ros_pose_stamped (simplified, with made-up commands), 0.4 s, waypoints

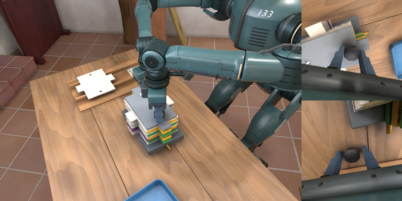R 475 -113 18, 1 -1 -100, 100 -1 1, 48. L 557 110 130, 0 0 -100, 54 84 0, 35. Base. Camera 800 568 671, -32 -66 -68, -87 48 -7
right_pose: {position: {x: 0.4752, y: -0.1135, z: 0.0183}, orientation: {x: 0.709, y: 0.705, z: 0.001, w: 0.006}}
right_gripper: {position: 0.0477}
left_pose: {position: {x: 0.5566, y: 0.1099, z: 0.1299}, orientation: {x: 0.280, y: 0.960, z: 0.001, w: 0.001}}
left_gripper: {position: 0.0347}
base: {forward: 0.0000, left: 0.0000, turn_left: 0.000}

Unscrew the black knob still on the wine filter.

right_pose: {position: {x: 0.4752, y: -0.1135, z: 0.0375}, orientation: {x: 0.709, y: 0.705, z: 0.001, w: 0.006}}
right_gripper: {position: 0.0483}
left_pose: {position: {x: 0.5565, y: 0.1099, z: 0.1299}, orientation: {x: 0.037, y: 0.999, z: 0.001, w: 0.001}}
left_gripper: {position: 0.0003}
